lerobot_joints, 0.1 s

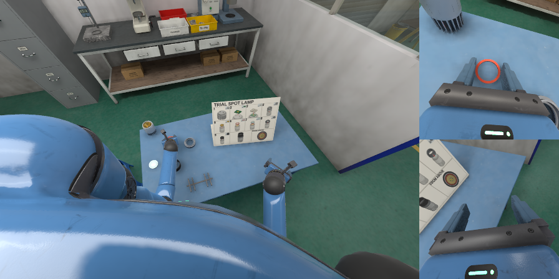R joints -12 -21 127 -29 -65 -143, 452 -237 160, 70 -30 -64, -39 -92 0, 94. L joints 23 -5 88 -22 -37 -151, 505 447 20, 59 49 -64, 64 -77 0, 56. Torso joints 788. Base. Camera 95 21 849, 50 16 -85, 31 -95 0
{"right_j1.pos": -11.9, "right_j2.pos": -21.1, "right_j3.pos": 127.4, "right_j4.pos": -28.7, "right_j5.pos": -65.0, "right_j6.pos": -142.9, "right_grip.pos": 100, "left_j1.pos": 22.7, "left_j2.pos": -4.8, "left_j3.pos": 88.1, "left_j4.pos": -21.7, "left_j5.pos": -36.6, "left_j6.pos": -151.3, "left_grip.pos": 59, "t1.pos": 787.8, "forward.pos": 0.0, "left.pos": 0.0, "turn_left.pos": 0.0}

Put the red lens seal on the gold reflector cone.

{"right_j1.pos": -11.9, "right_j2.pos": -21.1, "right_j3.pos": 127.4, "right_j4.pos": -28.7, "right_j5.pos": -65.0, "right_j6.pos": -142.9, "right_grip.pos": 100, "left_j1.pos": 22.7, "left_j2.pos": -4.9, "left_j3.pos": 90.3, "left_j4.pos": -21.8, "left_j5.pos": -39.0, "left_j6.pos": -151.0, "left_grip.pos": 49, "t1.pos": 787.8, "forward.pos": 0.0, "left.pos": 0.1, "turn_left.pos": 0.0}
